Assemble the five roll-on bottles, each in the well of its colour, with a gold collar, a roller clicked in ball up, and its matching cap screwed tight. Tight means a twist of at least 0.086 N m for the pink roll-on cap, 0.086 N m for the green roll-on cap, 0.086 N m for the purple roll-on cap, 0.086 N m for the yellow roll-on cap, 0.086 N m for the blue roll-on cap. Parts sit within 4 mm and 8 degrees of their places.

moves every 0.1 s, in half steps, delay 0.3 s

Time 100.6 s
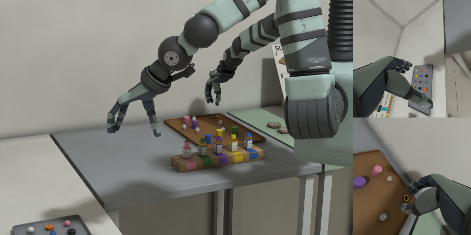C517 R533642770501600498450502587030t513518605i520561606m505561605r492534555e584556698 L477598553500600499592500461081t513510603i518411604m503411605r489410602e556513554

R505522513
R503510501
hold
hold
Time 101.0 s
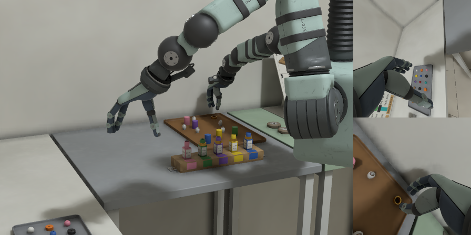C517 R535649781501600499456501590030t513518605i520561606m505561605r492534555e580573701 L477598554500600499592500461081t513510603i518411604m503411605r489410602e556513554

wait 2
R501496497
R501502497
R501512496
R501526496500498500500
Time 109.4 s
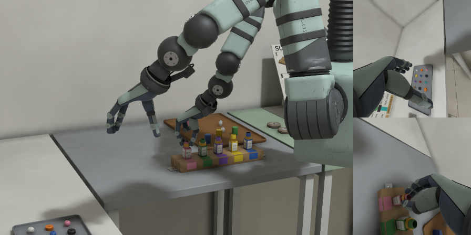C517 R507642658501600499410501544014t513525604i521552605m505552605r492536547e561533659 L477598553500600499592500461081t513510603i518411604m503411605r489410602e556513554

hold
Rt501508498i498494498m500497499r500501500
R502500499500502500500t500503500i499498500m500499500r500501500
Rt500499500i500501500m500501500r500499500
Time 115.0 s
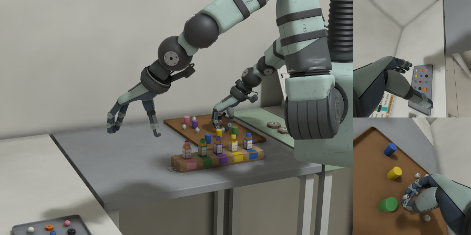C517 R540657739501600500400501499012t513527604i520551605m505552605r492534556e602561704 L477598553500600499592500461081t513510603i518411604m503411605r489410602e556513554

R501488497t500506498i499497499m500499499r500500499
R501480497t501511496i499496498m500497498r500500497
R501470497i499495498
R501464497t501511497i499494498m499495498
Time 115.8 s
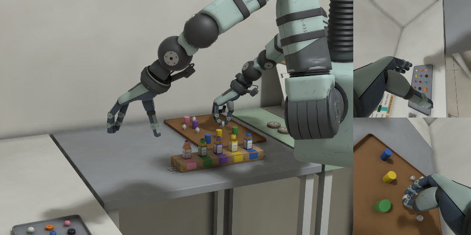C517 R540650739501600500400501499007t513530604i520549606m505549605r492534553e603557703 L477598553500600499592500461081t513510603i518411604m503411605r489410602e556513554

Rt501511497r500500498
Rr500500498
R501494497m500495497r500500498
R502484493
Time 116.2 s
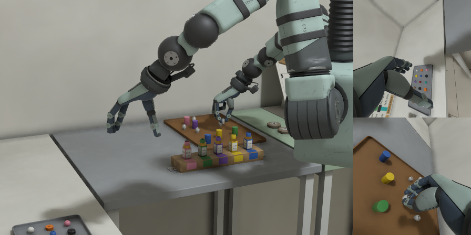C517 R540649739501600500400501499006t513529604i520548606m505549605r492534551e604556702 L477598553500600499592500461081t513510603i518411604m503411605r489410602e556513554

R504472486500498500500e513484495
R511458463500492500500t501511496r500501499
R518450435500484500500
R525452413500480500500
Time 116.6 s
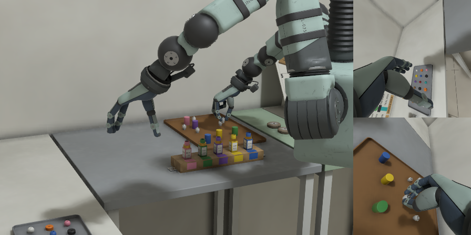C517 R540647738501600500400501499006t513529605i520548606m505549605r492534548e604555702 L477598553500600499592500461081t513510603i518411604m503411605r489410602e556513554

R528460402500478500500e517442463
R527472398500476500500r500501499e493438456
R528478397499476498500e470436449
R528484395499476498500e456440445
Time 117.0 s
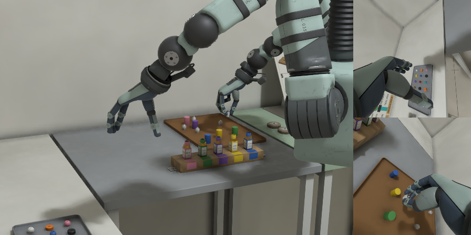C517 R543638724500600500401500487006t513530604i520548606m505549605r492535548e610545697 L477598553500600499592500461081t513510603i518411604m503411605r489410602e555513554

R528488395498474501500e449448443
R528492395498474501500e441458444
R528496397500476500500e435468444
R525502411500480500500e441480457
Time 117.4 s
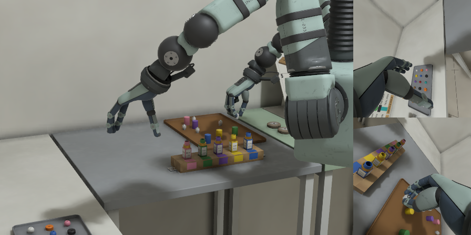C517 R549634703501600501405501470006t513530604i520548606m505549605r492536547e606532686 L477598553500600499592500461081t513510603i518411604m503411605r489410602e556513554

R519508432498484501500e464492476
R512510456497490499500e483500493
R509512476499494498500
R505506490
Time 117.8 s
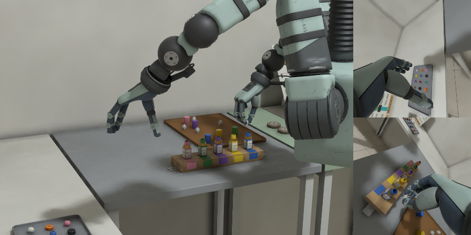C517 R554633683500600501411501455006t513530604i520548606m505549605r492536547e593524675 L477598553500600499592500461081t513510603i518411604m503411605r489410602e556513554

hold
hold
R500502500
R498508501
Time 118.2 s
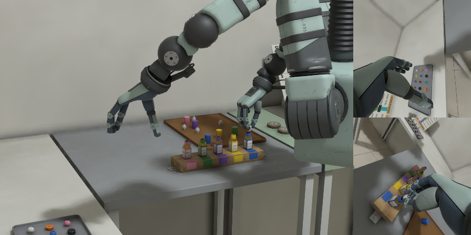C517 R555635679501600500412501452006t513530604i520548606m505549605r492536547e591524674 L477598553500600499592500461081t513510603i518411604m503411605r489410602e556513554

R498510501i498493497
R499510498
R501508497
R503508497
hold
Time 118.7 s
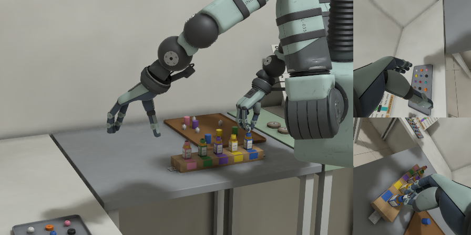C517 R554637679501600500412501452006t512530604i520548605m505549605r492536547e590526676 L477598553500600499592500461081t513510603i518411604m503411605r489410602e556513554

hold
hold
R502504499
R502510499
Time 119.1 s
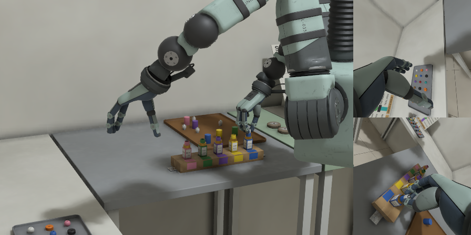C517 R555638679501600500412501452006t512529604i520548605m505548605r492536547e589527677 L477598553500600499592500461081t513510603i518411604m503411605r489410602e556513554

R502512499
R502514499500500500500
R502514499
R502510499
R503500501
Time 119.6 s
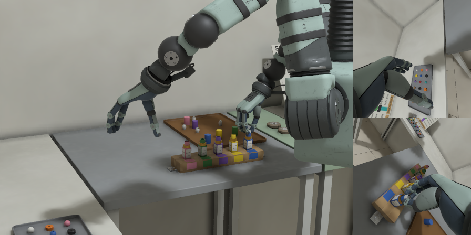C517 R555639679501600500412501452006t512529604i520547605m504548604r492536547e589528678 L477598553500600499592500461081t513510603i518411604m503411605r489410602e556513554

R503492501i499495499m501496499
R502488499
R501486497
hold
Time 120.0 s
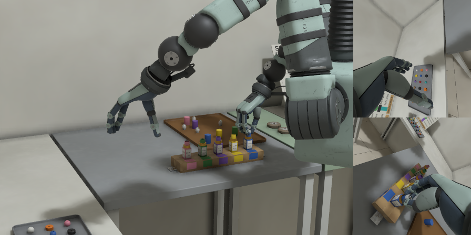C517 R555640679501600500412501452006t512529604i519547605m504549605r492536547e589528678 L477598553500600499592500461081t513510603i518411604m503411605r489410602e555513554

hold
R502498499
R502498499
hold
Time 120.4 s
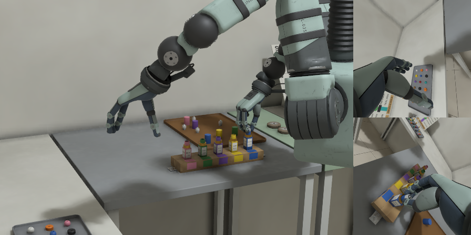C517 R554638679501600500412501452007t512529604i520547605m506549605r492536547e590527677 L477598553500600499592500461081t513510603i518411604m503411605r489410602e556513554

R501504497
R502508499t501509497i499496498m500496498
R502508499500502500500t500503499i500499499m500498499
R502502499500504500500t500499500i500501500m500501500
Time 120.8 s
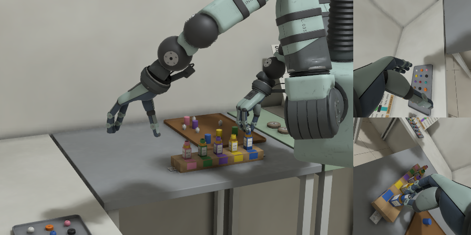C517 R555638679501600500412501452007t512529604i520547605m506549605r492536547e590527677 L477598553500600499592500461081t513510603i518411604m503411605r489410602e556513554

hold
Rt500499500i500501500m500501500
Rt500499500i500501500m500501500
Rt500497500i500503500m500503500
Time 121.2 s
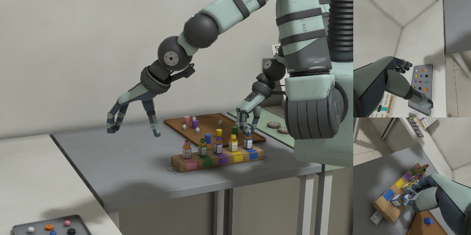C517 R555639679501600500412501453008t512528604i520548605m506550605r492536547e589528678 L477598553500600499592500461081t513510603i518411604m503411605r489410602e556513554

R501486497t500493500i500509500m500507500r500499502
R502472499r500498505
R496468508t500496500i500506500r500498507
R486472522
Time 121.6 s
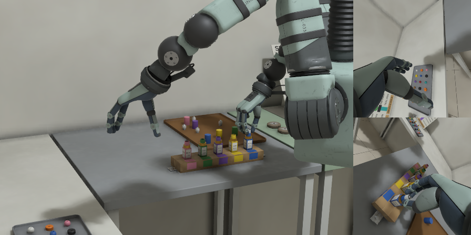C517 R555639679501600500412501453013t512526604i520551605m506552606r492536547e589527678 L477598553500600499592500461081t513510603i518411604m503411605r489410602e556513554

R468480549r500500504
R451488574500502500500
R441496588
R437500593501502502500r500500501
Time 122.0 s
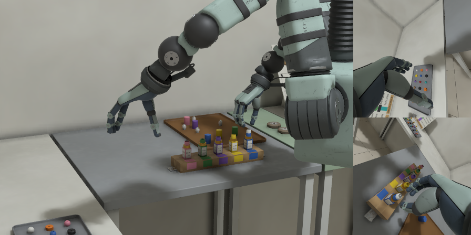C517 R553633682501600500412501453025t512521604i520558605m506558606r492534553e591524674 L477598553500600499592500461081t513510603i518411604m503411605r489410602e556513554

R437504595501502502500
R439508595
R439514595
R439518593503502501500
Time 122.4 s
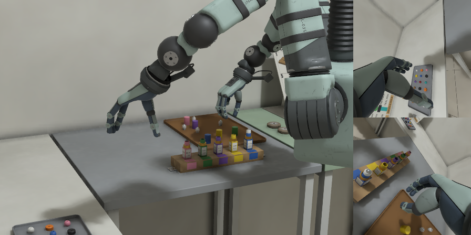C517 R540633702501600500411501454025t512521604i520558605m506558606r492534555e589531681 L477598553500600499592500461081t513510603i518411604m503411605r489410602e556513554

R438526591503504501500
R440532586
R451538574
R464540555
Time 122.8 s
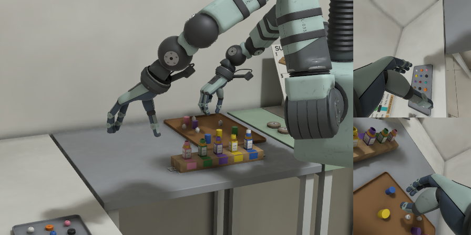C517 R527637722501600500411501455025t512521604i520558605m506558606r492534555e585546693 L477598553500600499592500461081t513510603i518411604m503411605r489410602e556513554

R481534532501502502500
R494524513
R500510500
hold
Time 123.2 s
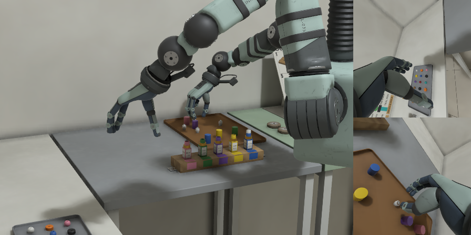C517 R518645736501600500410501456025t512521604i520558605m506558606r492534555e581568701 L477598554500600499592500461081t513510603i518411604m503411605r489410602e556513554

hold
R501498497
hold
R501500497
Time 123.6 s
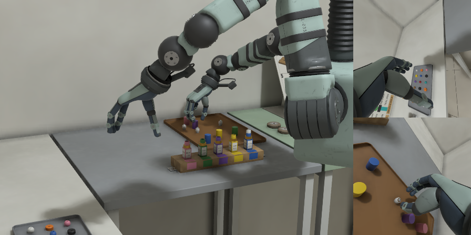C517 R517648737501600500410500457025t512521604i520558605m506558606r492534555e580574702 L477598553500600499592500461081t513510603i518411604m503411605r489410602e556513554

R501510497
R501520497502498499500
R501530497500496500500
R501536497
R504530499
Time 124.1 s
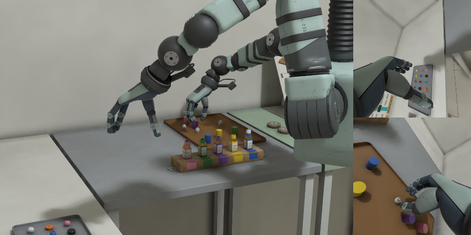C517 R517649737501600500410500456025t512521604i520558605m506558606r492534555e580575702 L477598553500600499592500461081t513510603i518411604m503411605r489410602e556513554

R503516497t500502500i500498500m500497500
R501504496503502501500t500505500i500495500m500494500
R501500496502504499500i500495500
Rt500505500i500495500m500494500
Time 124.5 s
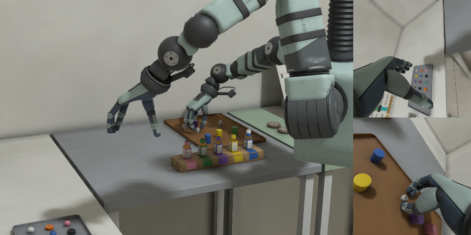C517 R517656738501600500411501455025t512521604i520558605m506558606r492534555e580582702 L477598553500600499592500461081t513510603i518411604m503411605r489410602e556513554

Rt500504500i500494500m500494500
Rt500504500i500495500m500494500
Rt500504500i500494500m500494500
R503494497t501500500i500499500m500493500
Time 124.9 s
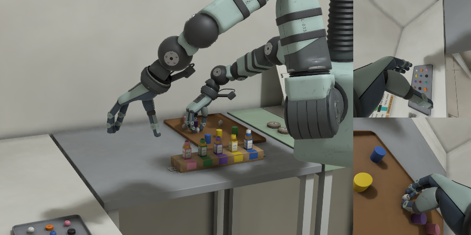C517 R517657738501600500410501457015t512525604i520553605m506552606r492534555e579581702 L477598553500600499592500461081t513510603i518411604m503411605r489410602e556513554

R503492497t501504499i499497499m499498499
R501488497t501509497i499496498m499497497r500500498
R501480496t500511496
R501470496t500510497r500500497
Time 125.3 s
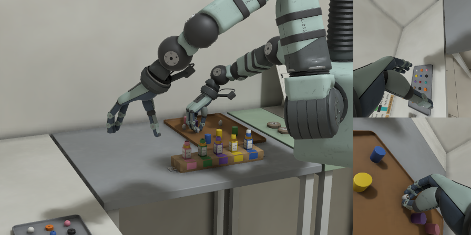C517 R517657738501600500410501456009t512527605i520549606m506546607r492534555e579581702 L477598553500600499592500461081t513510603i518411604m503411605r489410602e556513554

R501464496i499494498m500497499
R502470495r500500498
R503478497r500500498
Rt501509498i498493498r500500498
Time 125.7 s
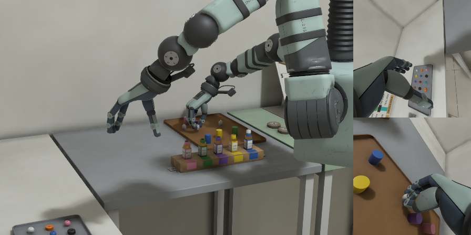C517 R517653738501600500410501456006t512529604i520549606m505546605r492534553e580578702 L477598553500600499592500461081t513510603i518411604m503411605r489410602e556513554

R501494497m500496498r500500498
Rt501510497r500500498
Rr500500498
Rr500501498
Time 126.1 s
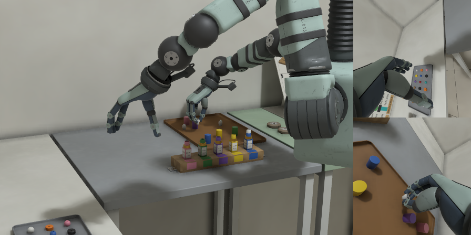C517 R517649738501600500410501456006t512528604i520549606m505546605r492534551e580575702 L477598553500600499592500461081t513510603i518411604m503411605r489410602e556513554

hold
R502490495i499492497
R505476490t501511496r500501499
R511462471
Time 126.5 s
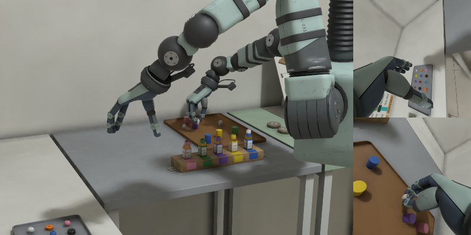C517 R517649738501600500410501456006t512529604i520549606m505545605r492534549e580575702 L477598553500600499592500461081t513510603i518411604m503411605r489410602e556513554

R522450442
R533448417r499501499
R541454404500502500500
R545466396
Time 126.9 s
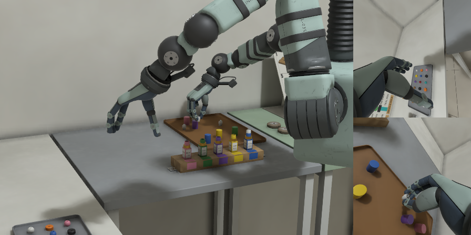C517 R518645735501600500410501456006t512529604i521548606m505545605r492535547e581568701 L477598554500600499592500461081t513510603i518411604m503411605r489410602e556513554

R546476393
R546482392499502498500e514428447
R546486392e515438446
R546490392e512448447
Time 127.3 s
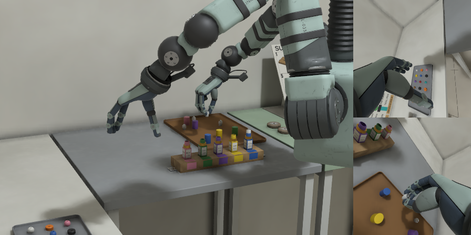C517 R525636717500600501409501458005t512529604i521548606m505545605r491536547e582544690 L477598553500600499592500461081t513510603i518411604m503411605r489410602e556513554

R546494392498500501500e506456449
R541500397e504464456
R536506412499502498500
R527510436
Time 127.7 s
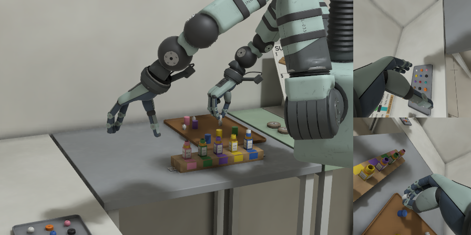C517 R535633695501600501409501459005t512529604i521548606m505545605r491536546e585530678 L477598553500600499592500461081t513510603i518411604m503411605r489410602e556513554

R519512462
R510510480
R504506492t502511497i497492497
hold
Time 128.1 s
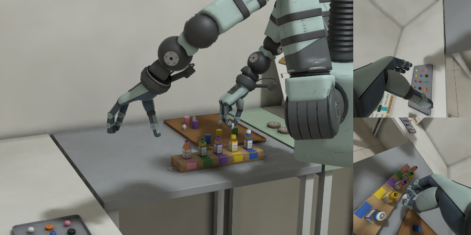C517 R542634676501600501408501460005t512529604i521548606m505545605r491536546e585524671 L477598553500600499592500461081t513510603i518411604m503411605r489410602e556513554

hold
hold
R501502497
R499508498
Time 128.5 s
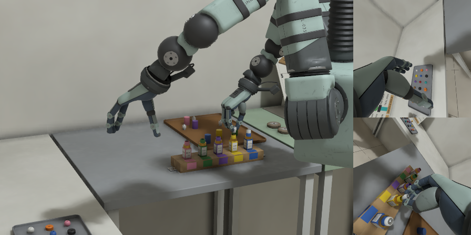C517 R543635674501600500409501460006t512529604i520548606m505545605r491536546e584525671 L477598553500600499592500461081t513510603i518411604m503411605r489410602e556513554

R499510498
R500510500
R502508499t502512496m500498499
R501508497
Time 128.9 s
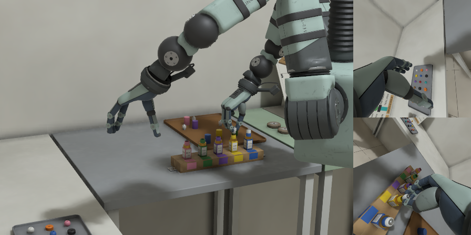C517 R542636674501600500409501459006t512528604i519549606m505545605r491536546e584525671 L477598553500600499592500461081t513510603i518411604m503411605r489410602e556513554

R501504497
hold
hold
hold
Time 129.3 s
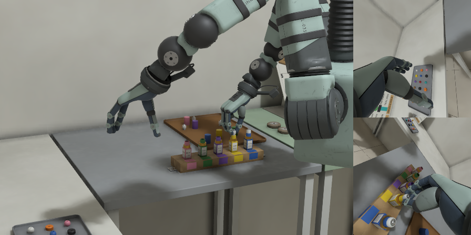C517 R542638674501600500409501459006t512529604i519549606m505545605r491536546e583527673 L477598553500600499592500461081t513510603i518411604m503411605r489410602e556513554

hold
R502504499
R502510499
R502514499
R504516499500500500500t501512496i499491497m500499501
